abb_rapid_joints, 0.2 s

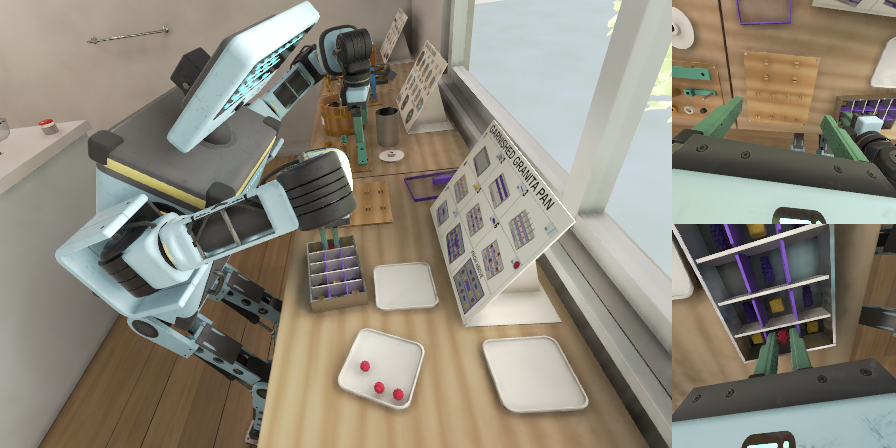R joints 141 -4 -110 114 -78 63 5, 315 66 42, -1 0 -100, -96 -27 1, 17. L joints 155 65 -94 121 -64 105 -121, 391 302 257, 1 0 -100, 0 -100 0, 110. Torso joints 340. Base. Camera 527 -634 659, -21 77 -60, 98 16 -13
T_ROB_R: MoveAbsJ [141.2,-3.6,-110.1,113.6,-78.2,63.3,5.1], vmax, fine, tool0;
T_ROB_R: g_MoveTo 16.9;
T_ROB_L: MoveAbsJ [155.2,64.7,-93.8,121.2,-64.0,104.7,-120.6], vmax, fine, tool0;
T_ROB_L: g_MoveTo 110.0;
Set_torso [339.6];
Set_base [0.0,0.0,0.0];

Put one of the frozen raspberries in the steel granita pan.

T_ROB_R: MoveAbsJ [141.0,-4.0,-110.8,113.9,-79.7,62.6,6.2], vmax, fine, tool0;
T_ROB_R: g_MoveTo 14.4;
Set_base [0.1,-0.1,0.0];
